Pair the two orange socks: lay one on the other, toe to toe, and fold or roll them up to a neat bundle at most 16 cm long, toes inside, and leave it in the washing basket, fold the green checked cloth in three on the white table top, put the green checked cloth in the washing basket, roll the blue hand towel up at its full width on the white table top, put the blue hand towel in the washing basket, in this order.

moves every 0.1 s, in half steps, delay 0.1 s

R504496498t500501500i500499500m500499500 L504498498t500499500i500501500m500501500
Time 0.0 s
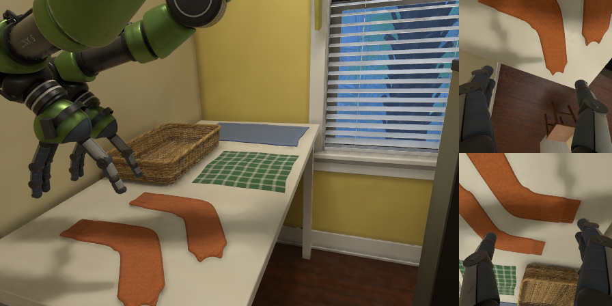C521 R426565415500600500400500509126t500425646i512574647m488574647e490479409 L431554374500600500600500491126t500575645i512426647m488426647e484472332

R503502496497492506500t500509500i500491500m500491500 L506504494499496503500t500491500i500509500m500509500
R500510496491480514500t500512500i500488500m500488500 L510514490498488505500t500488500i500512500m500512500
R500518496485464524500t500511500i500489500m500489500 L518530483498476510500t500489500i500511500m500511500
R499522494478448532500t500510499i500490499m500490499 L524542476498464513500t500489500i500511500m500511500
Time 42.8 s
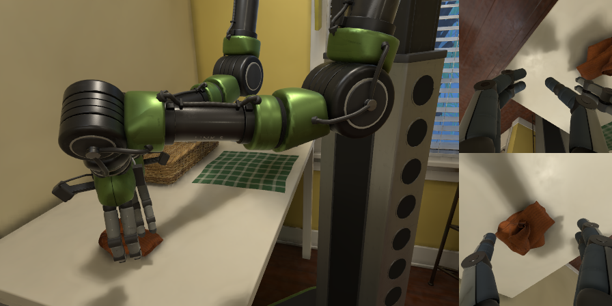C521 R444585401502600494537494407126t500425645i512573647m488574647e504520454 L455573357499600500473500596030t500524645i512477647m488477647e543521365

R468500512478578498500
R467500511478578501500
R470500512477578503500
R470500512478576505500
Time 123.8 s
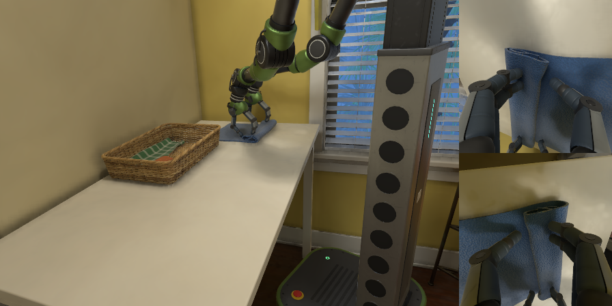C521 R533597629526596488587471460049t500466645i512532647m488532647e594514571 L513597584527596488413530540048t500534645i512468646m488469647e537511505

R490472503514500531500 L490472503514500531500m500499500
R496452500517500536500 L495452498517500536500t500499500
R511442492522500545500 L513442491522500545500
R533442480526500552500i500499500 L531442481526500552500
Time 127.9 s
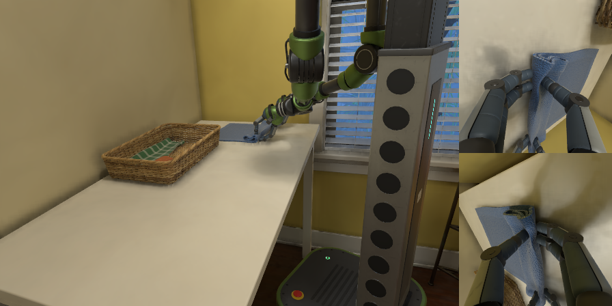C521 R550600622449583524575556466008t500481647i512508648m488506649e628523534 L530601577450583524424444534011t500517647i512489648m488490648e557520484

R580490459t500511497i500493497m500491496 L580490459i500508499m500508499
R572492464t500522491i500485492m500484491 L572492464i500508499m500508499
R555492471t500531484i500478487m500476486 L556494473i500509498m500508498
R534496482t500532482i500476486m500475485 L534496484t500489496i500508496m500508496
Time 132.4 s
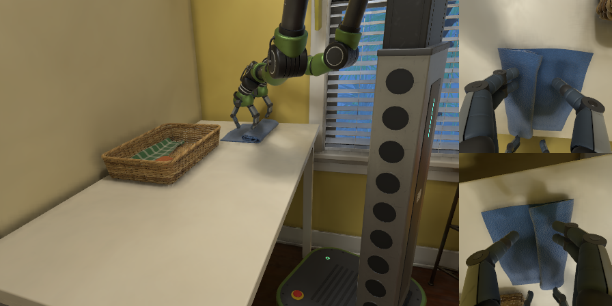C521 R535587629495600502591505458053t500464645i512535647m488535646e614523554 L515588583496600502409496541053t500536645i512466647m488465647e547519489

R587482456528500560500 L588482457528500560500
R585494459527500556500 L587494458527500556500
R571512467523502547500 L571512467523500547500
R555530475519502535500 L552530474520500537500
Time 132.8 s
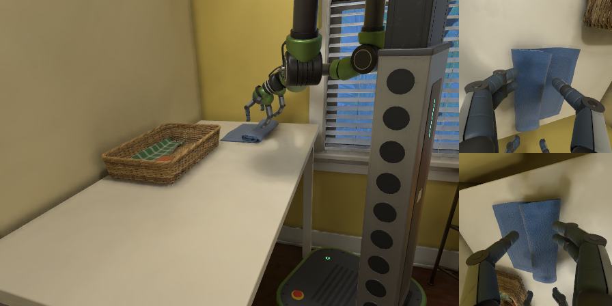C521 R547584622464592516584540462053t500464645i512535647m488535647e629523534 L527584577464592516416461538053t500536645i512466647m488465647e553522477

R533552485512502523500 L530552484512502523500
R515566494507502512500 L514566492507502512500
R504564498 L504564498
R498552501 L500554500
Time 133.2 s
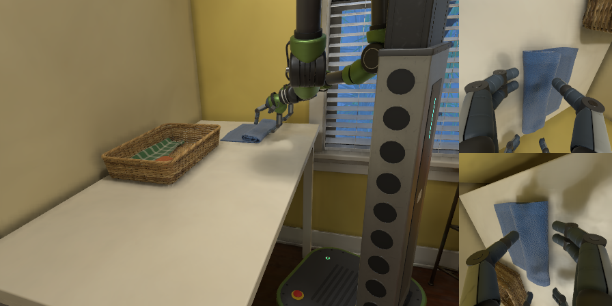C521 R552592620452585522577553465053t500464645i512535647m488535647e630523531 L532592575452585523423447535053t500536645i512466647m488465647e555521479

R499532498 L500532500
R499516498
L500504496
hold
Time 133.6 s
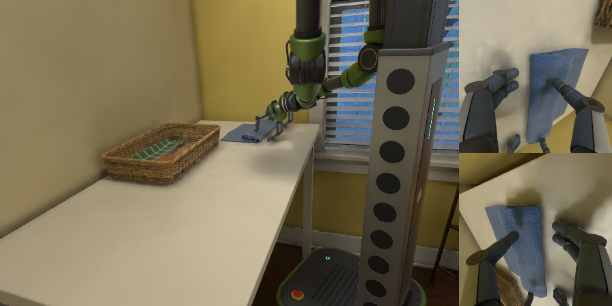C521 R552598621452585522577553464053t500464645i512535647m488535647e629523533 L532598576452585523423447535053t500536645i512466647m488465647e556521481

hold
hold
R494502501501500502500t500505500i500495500m500495500 L492502502t500495500i500505500m500505500
R486504503 L485506506501500502500
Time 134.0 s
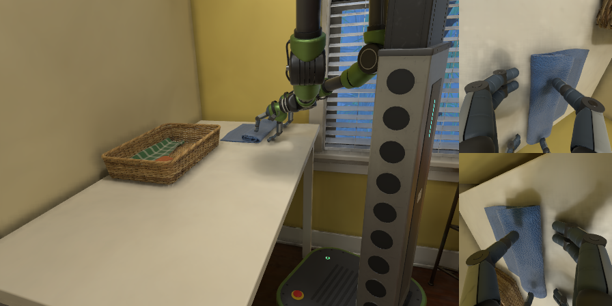C521 R552598621452585522577553464052t500465645i512534647m488534647e629523533 L532598576452585523423447535052t500535645i512466647m488466647e556521481

R480504506502500504500t500505500i500495500m500495500 L480506509t500495500i500505500m500505500
R479504507t500505500i500495500m500495500 L480506509502500504500t500495500i500505500m500505500
Rt500505500i500495500m500495500 Lt500495500i500505500m500505500
R494502501502500504500t500505500i500495500m500495500 L494502501502500504500t500495500i500505500m500505500
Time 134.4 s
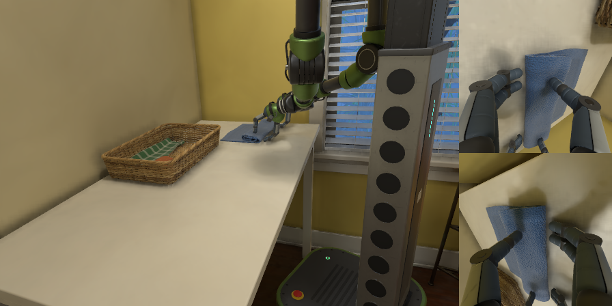C521 R548599622451584523576554465039t500472645i512528647m488528647e627523536 L529599577451584523423446535039t500528646i512473647m488472647e556520483

R501502497t500505500i500495500m500495500 L501502497t500495500i500505500m500505500
R504502495502500504500t500505500i500495500m500495500 L504502495502500504500t500495500i500505500m500505500
R506502494t500505500i500495500m500495500 L506502494t500495500i500505500m500505500
R507502496501500502500t500505500i500495500m500495500 L504502495t500495500i500505500m500505500
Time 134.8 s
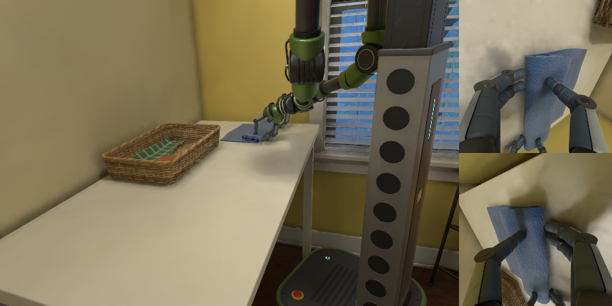C521 R549599622449583523575556465027t500478645i512522647m488522647e627523535 L529600577450583524424445535027t500522645i512478647m488478647e556520484

R504502498501500502500t500505500i500495500m500495500 L503504496501500502500t500495500i500505500m500505500
R502502499502500504500t500505500i500495500m500495500 L501504497502500504500t500495500i500505500m500505500
R499502498t500505500i500495500m500495500 Lt500495500i500506500m500505500
R499502498t500505500i500495500m500495500 L502502499t500495500i500506500m500505500
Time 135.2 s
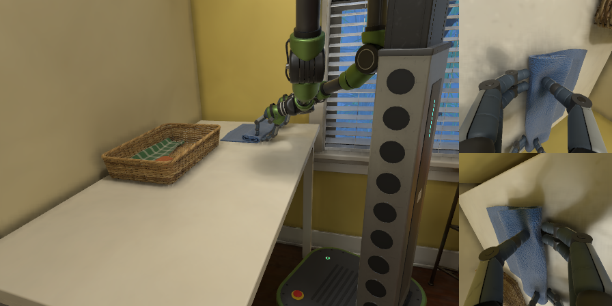C521 R549600622448582524574557465016t500483645i512516647m488517647e627523535 L529600577449582524425443534016t500517646i512484647m488483647e556520485

R499502498501500502500t500505500i500495500m500495500 L501502497501500502500t500495500i500506500m500505500
R499502498502500504500t500505500i500495500m500495500 L499504498502500504500t500495500i500506500m500505500
R499504498t500505500i500495500m500495500 Lt500494500i500506500m500505500
R501504497t500505500i500494500m500495500 L499504498t500494500i500506500m500505500
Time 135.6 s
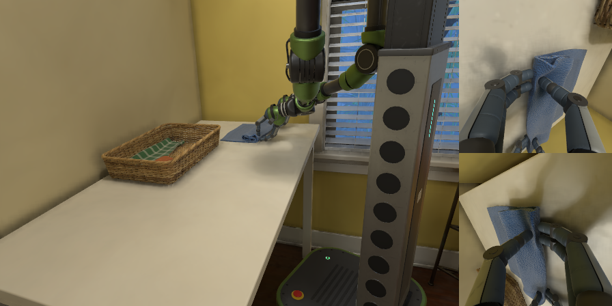C521 R549600622447581524574558466007t500488646i512512647m488512647e627523536 L529601577448582525426442534007t500512646i512489647m488488647e556520485

R506502494t500506500i500494500m500495500 L506502494t500494499i500507499m500506499
R516500492t500502499i500493499m500494500 L515500490t500493499i500507499m500506500
R535496481i500492499m500494500 L534496482t500497499i500508499m500506500
R554494474i500492498m500493499 L549494474m500507499
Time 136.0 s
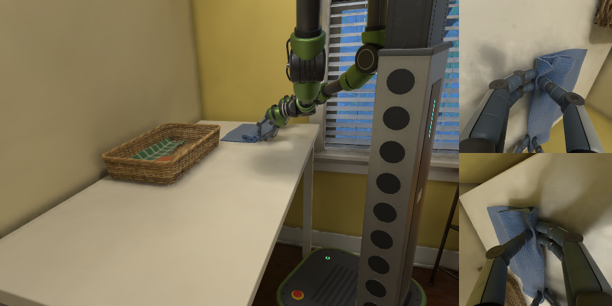C521 R551601621447581525573559466004t500487647i512508648m488508648e628523534 L531601576447581525426442534002t500511647i512493648m488492648e557520485

R565492465i500492499m500492499 L564492468m500508499
R570490465t500515494i500490495m500490495 L568490466t500484493i500511494m500510495
R561492470t500525488i500483491m500483491 L561492470t500473486i500519489m500517490
R549492476t500533481i500476486m500477486 L549492476t500466479i500525485m500523486
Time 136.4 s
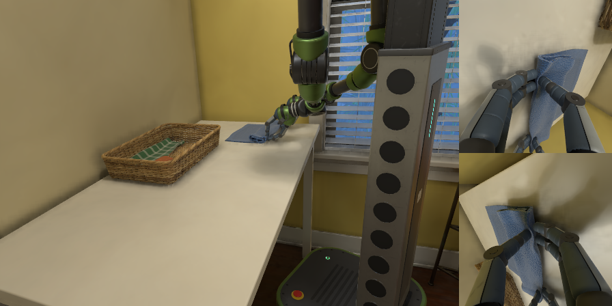C521 R561599616446581525573559466002t500487647i512505648m488506648e629522526 L541600571447581525426441534000t500511647i512495648m488495647e559521481

R528496485 L530496484t500467480
hold
R504498495
hold
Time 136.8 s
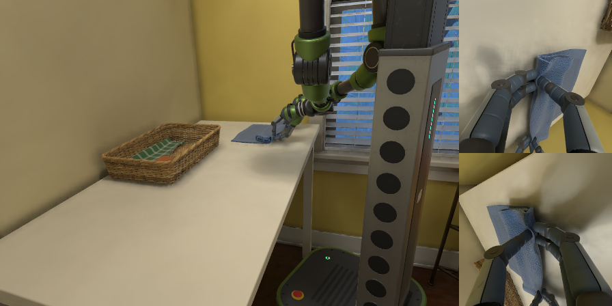C521 R565599614447581525573559466001t500487646i512505648m488506647e629521523 L545599570447581525426442534000t500510646i512495648m488495647e560521481

hold
R494486501497500490500 L494486501495500491500
R487476505491500480500 L485474506490500481500
R472464511483498464500 L472464511483498464500
R459460517477500453500 L458462515477500453500
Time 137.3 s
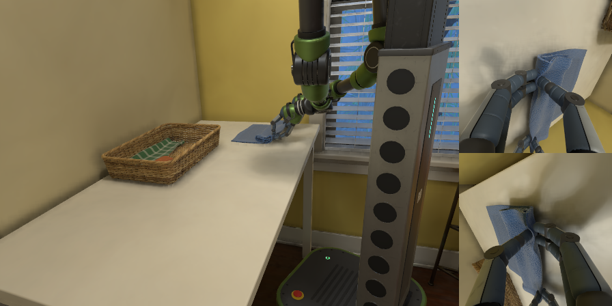C521 R564597615452585522577553465001t500487646i512505648m488506647e631521524 L544597570452585522423447535000t500510646i512495648m488495647e557522478

R449462523475500445500 L449464523474500443500
R444468527473502442500 L443470526473502442500
R442474531472502440500i500476486 L440474528475500441500
R440478532472504440500 L438478528475500441500
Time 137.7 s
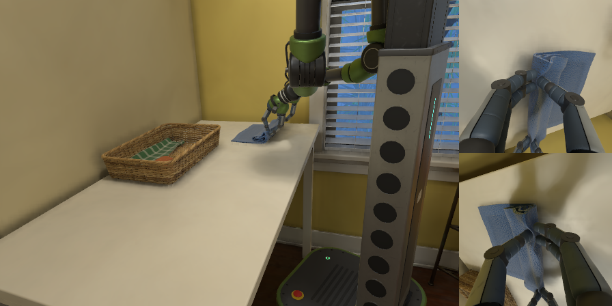C521 R556592618478597509589524461001t500488646i512505648m488506648e627523537 L537593573480598509411478540000t500510646i512495648m488495647e553522479

R437484531474504439500 L434484529475500441500
R436490532474504439500 L433490531473502442500m500522488
R433496531474502439500 L428498531473502442500
R431500532472502440500 L428504531473502442500t500469481
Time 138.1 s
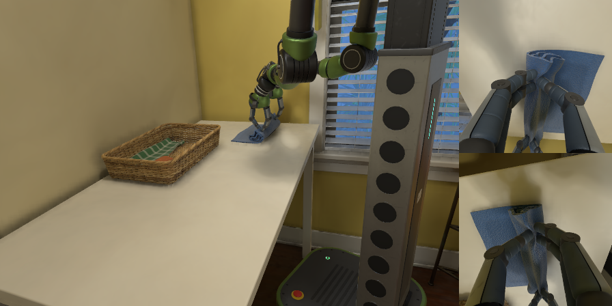C521 R547591623511599495590487459001t500489645i512506648m488507648e611522557 L527591578512599494410513541000t500510646i512495648m488495647e546518491

R435510528475500445500 L434514529476500447500
R444520523478500455500 L444522523480500454500
R463526515486500469500 L460526514487500466500
R479524507491500480500 L477524508491500480500
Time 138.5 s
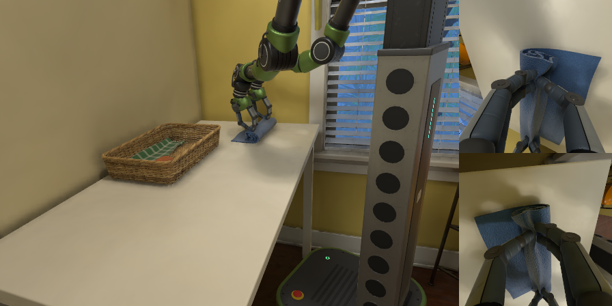C521 R537593627540590482582456462000t500489645i512507648m488507648e589511575 L517594583540590482418544537000t500509646i512495648m488495647e534508509

R494516501 L491516500
R498508496t500529484
hold
R501500497
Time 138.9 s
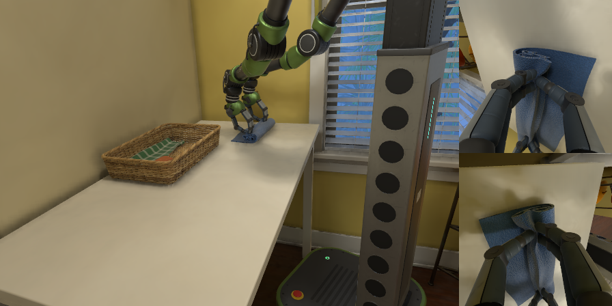C521 R536596628545587479579450464000t500490645i512507648m488508648e584508578 L515596583546587479421550536000t500509646i512495648m488495647e531504514

hold
hold
R498500501505500509500t500524486i500479488m500479488 L497500499504500507500t500474484i500521488m500517490
R494500501507500517500t500505496i500498496m500498496 L493500499508500516500t500494494i500501496m500499497
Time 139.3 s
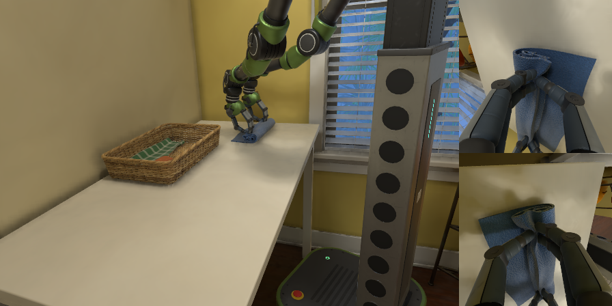C521 R536596628545587479579450464000t500490645i512507648m488508648e585508578 L515596583545587479421550536000t500509646i512495648m488495647e531504514

R492498502510500524500t500482501i500519499m500520499 L489500501511500521500t500518499i500481499m500479500
R488496504511500526500t500474501i500527499m500521499 L488498502513500525500t500526500i500474499m500473500
R488494504513500525500t500472501i500527499m500528499 L488496504511500526500t500529501i500472500m500470501
R487494505513500525500t500485500i500517499m500518499 L488494504511500526500t500516500m500483500
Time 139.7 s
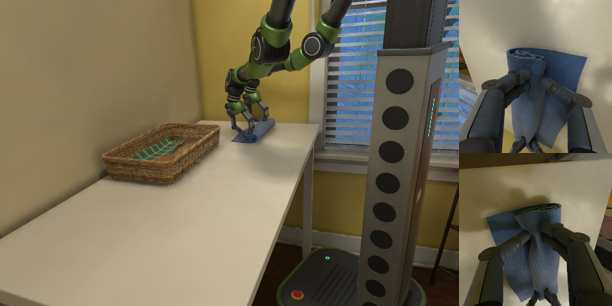C521 R534596629534593484584462461036t500472645i512525647m488524647e591512574 L513597584536592484416539539034t500527645i512477647m488476646e535508508

R487492505511500526500t500495500i500507500m500509500 L487492505511500526500t500505500i500489500
R488488504512500527500m500501500 L487488505512500527500i500497500m500499500
R490468503515500533500t500501500 L490468503515500533500
R496450497518500538500i500499500 L497448499519500540500i500501500
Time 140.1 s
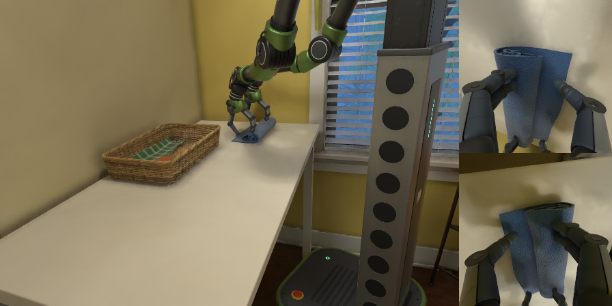C521 R531595630521597490588477459057t500463645i512536647m488537646e597516569 L511596585522597490412524541056t500537645i512463646m488464646e539512503

R515438490524500549500 L517438489524500549500
R538440478526500557500 L542440477527500556500i500501500
R565454465528500562500 L570454465528500560500
R582468458529500564500 L590468456529500564500
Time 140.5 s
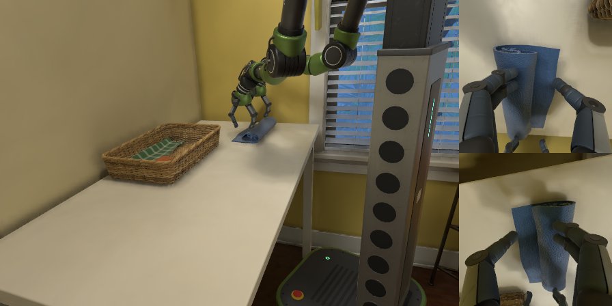C521 R533586629495600502591506458056t500463645i512536647m488536646e613522554 L513587584495600503409495542055t500537645i512464646m488464646e547519489

R590482456528500562500 L595482454528500562500
R587494458528500557500 L594496455528500557500
R572512466523502547500 L576512464524500549500
R555532475519502535500 L557532472520500537500
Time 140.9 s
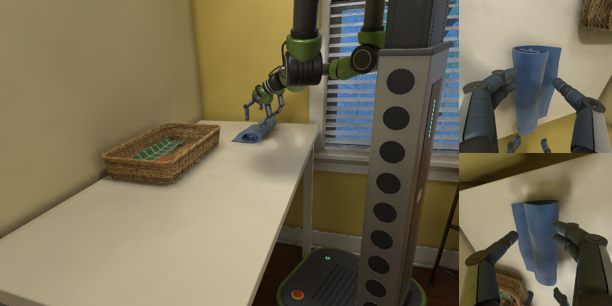C521 R546583623462591517583541463055t500463645i512536647m488536646e629523534 L527584578463591517417459538055t500537645i512464646m488464646e554522477

R532556488512502523500 L532554483512500523500
R515570494508502514500 L514568492
R504568498 L504568498
R500556500 L499556498
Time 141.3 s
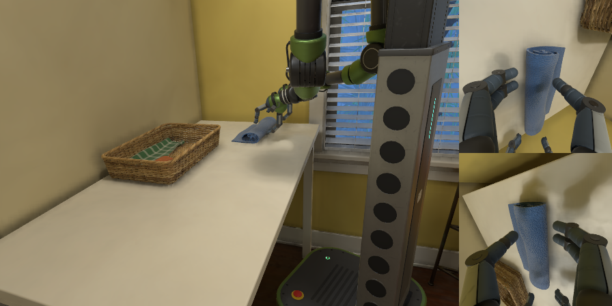C521 R551591621451584523576554465055t500463645i512536647m488536646e629523532 L532592575451584523423446534055t500537645i512464646m488464646e556521479

R500534500 L500534500500500500500
R499516498
hold
hold
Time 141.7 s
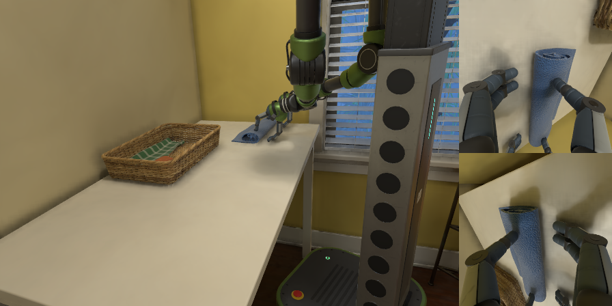C521 R551597621450583523576555465055t500463645i512536647m488536646e628523533 L532598576451584523424446535055t500537645i512464646m488464646e556521482

hold
hold
hold
R488502504t500505500i500495500m500495500 L488502502t500495500i500505500m500505500
R475504509 L477506508501500502500
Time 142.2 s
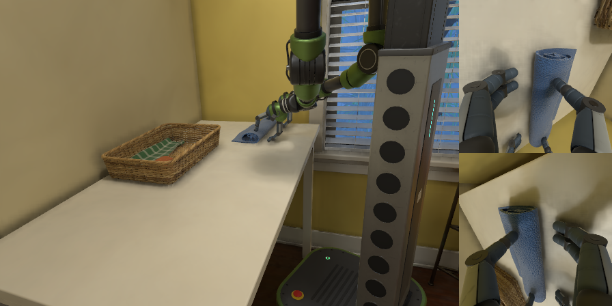C521 R550598621450584523576555465054t500464645i512535647m488535646e628523534 L532598576451584523423446535054t500536645i512465646m488465646e556521482

R465504514501500502500t500505500i500495500 L468506512t500495500i500505500m500505500
R463504515t500505500i500495500m500496500 L466506513502500504500t500495500i500505500m500505500
R473502510502500504500t500505500i500495500m500496500 L477504508t500495500i500505500m500505500
R488502504t500505500i500495500m500496500 L488504502502500504500t500495500i500505500m500505500
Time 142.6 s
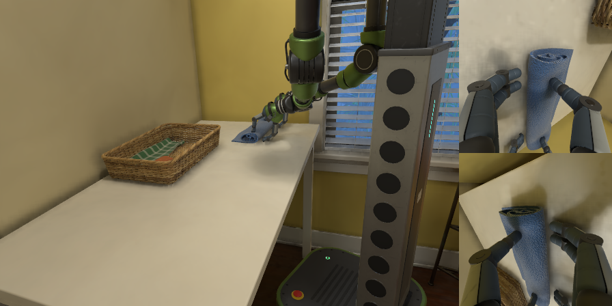C521 R545599624449583523575556465042t500471645i512529647m488530646e626523538 L526599578450583523424445534041t500529645i512471646m488471646e555520485

R501502497502500504500t500505500i500495500m500496500 L499502498t500495500i500505500m500505500
R506502494t500505500i500495500m500496500 L505502497502500504500t500495500i500505500m500505500
R506504494502500504500t500505500i500495500m500496500 L507502496t500495500i500505500m500505500
R504504495t500505500i500495500m500496500 L507502496t500495500i500505500m500505500
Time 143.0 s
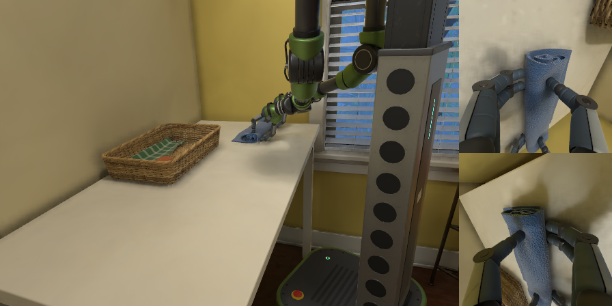C521 R545599624448582524574557466032t500476645i512524647m488525646e626523538 L527599578448582524425443534030t500524646i512477646m488477646e556520485

Rt500505500i500495500m500496500 L504504495501500502500t500495500i500505500m500505500
R501502497501500502500t500505500i500494500m500496500 L501504497502500504500t500494500i500505500m500505500
R501502497502500504500t500506500i500494500m500496501 L501504497t500494500i500505500m500505500
R501504497i500493499m500496500 L499504498t500493499i500505500m500505500
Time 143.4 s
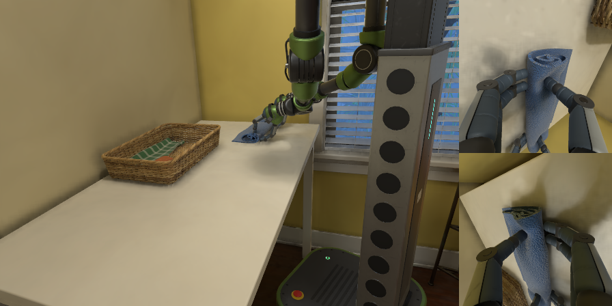C521 R545600624447581525574558466025t500479646i512520647m488522647e626523538 L527600578447581525426442533023t500521646i512481647m488482647e556520486

Rt500501499i500493499m500495500 L500504496501500502500t500499499i500505500m500505500
R500504500501500502500i500492499m500494500 L498506496501500502500t500499499i500506500m500506500
R500504500501500502500 Li500506500m500506500
R500504500502500504500i500493499m500494500 L499506498501500502500i500507499m500506499
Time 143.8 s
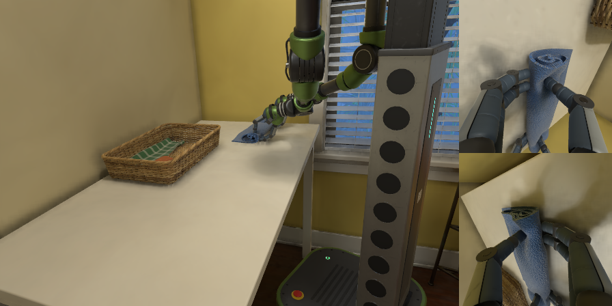C521 R545600624446580525573560466023t500476646i512516648m488517647e626523539 L527601578446581525427441533020t500523646i512485647m488486647e556519487

R506502494t500502499i500493499m500494499 L506504494501500502500t500497499i500507499m500507499
R517500489i500493499m500494499 L515502490t500497499i500507499m500507499
R542498477t500502499i500492499m500494499 L537498480t500497499i500507499
R564494468t500502499i500492499m500494500 L557494472t500497499i500507499m500506499
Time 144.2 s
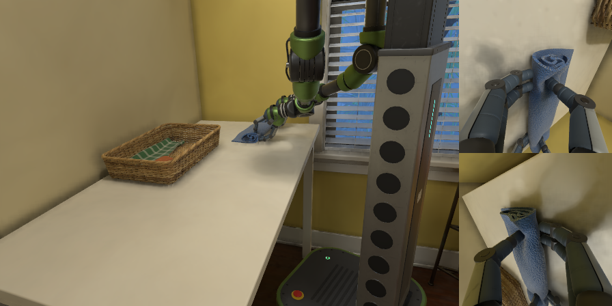C521 R547601623445579525572561467022t500474646i512512648m488514647e627523537 L529601577446580525427440533017t500525646i512490647m488491647e557519486

R581490461i500492499m500494500 L573492463t500497499i500507499m500506499
R586490457t500502499i500492498m500493499 L579492460i500507499m500506500
R577492461i500491499m500492499 L570492465t500497499i500507499m500506500
R560494468t500502499i500491498m500492498 L556494473i500503499m500502499
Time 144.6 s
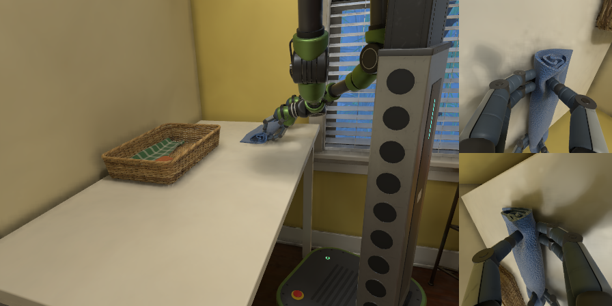C521 R560599617445579526572561467021t500471646i512508648m488510648e629522527 L541600572445580526427440533014t500526646i512494648m488495648e559520482

R537496480t500502499m500492498 L534496482t500485495i500510495m500509495
Rt500502500i500493498m500491499 Lt500474490i500518490m500517491
Rt500507498i500492496m500494497 Lt500468485i500523486m500522487
Rt500519494i500485492m500487493 Lt500471486i500522487m500520488
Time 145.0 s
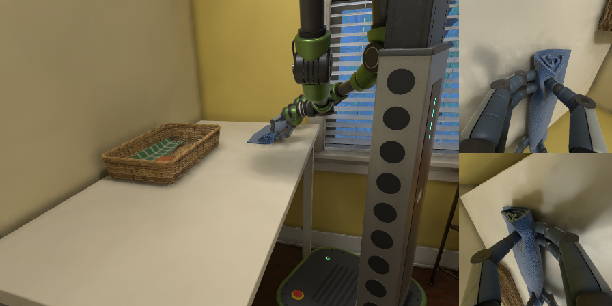C521 R565599614445579525572561467018t500469646i512504648m488505648e629521523 L545599570446580525427440533007t500521645i512496646m488498646e560521481

Rt500530489i500477487m500480488
Rt500528488i500478487m500480488 Lm500519489
Rm500482490
Rt500526489
R496492500497500495500 L497494499497500495500
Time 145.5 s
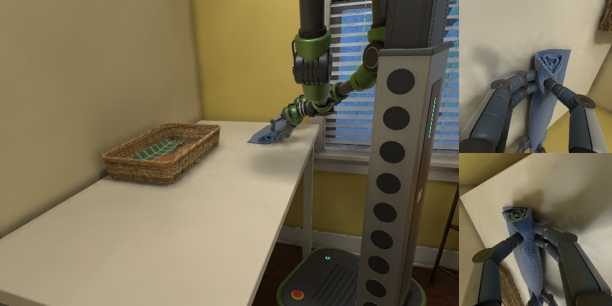C521 R565599614445579525572561467007t500476644i512500646m488501645e629521523 L545599570446580525427440533007t500521645i512496646m488498646e560521481

R490480503493500483500 L489482501492500486500
R480470506486498469500 L479470507487500471500
R468462512481498456500 L465462512482500458500t500473487
R459460517477500449500 L457460516476500447500
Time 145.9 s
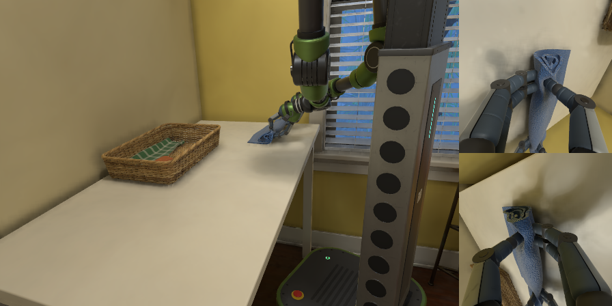C521 R563596615456588519580548464007t500476644i512501646m488501645e631521524 L543596571456588520420452536006t500521644i512496646m488498646e557522477

R453462523474502443500 L452464521473500442500
R451468526473502442500 L449470523472500440500
R451474526472504440500 L448474526475500441500t500474488
R449480527473504437500i500478487 L443480526475502441500i500522488
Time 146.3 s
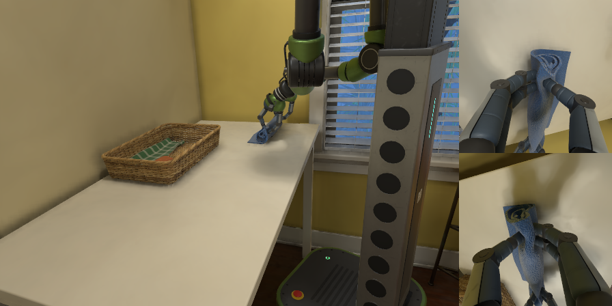C521 R555591618485599506590516460007t500478643i512501647m488502646e627523537 L535592574487599506410486541006t500519644i512496646m488497646e553522479

R449486527473504437500m500481489 L442486527475502441500
R444490527473502437500 L439492526472502440500
R443496528472502438500 L437498527472500440500
R442506527473500442500 L439508526473500442500
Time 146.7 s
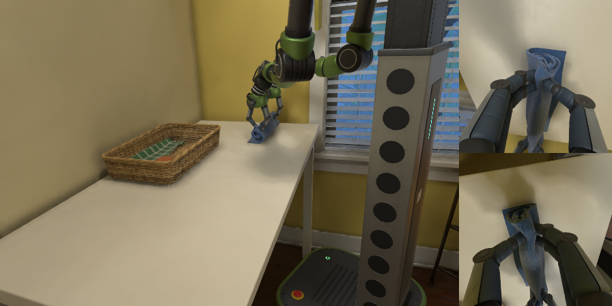C521 R548590622519598491589479459006t500479643i512502647m488502646e611522557 L527590578520598491411522541005t500518643i512495647m488497647e546518492

R447516524477500449500 L445518525477500449500
R459524517481500460500 L458526518483500459500
R473526510489500474500t500522491 L473528510489500474500
R488520502492500486500i500476486 L485522501494500485500
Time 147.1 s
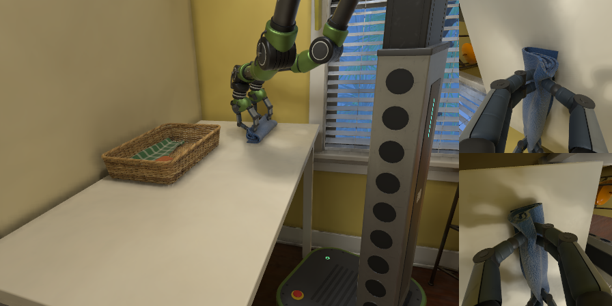C521 R540594626543588480580453463006t500479642i512502647m488503646e592513573 L520594582543588481420548537005t500517643i512494648m488496647e535509507

R496512500 Lt500477490
R499504498 L499506494
L502504495
hold
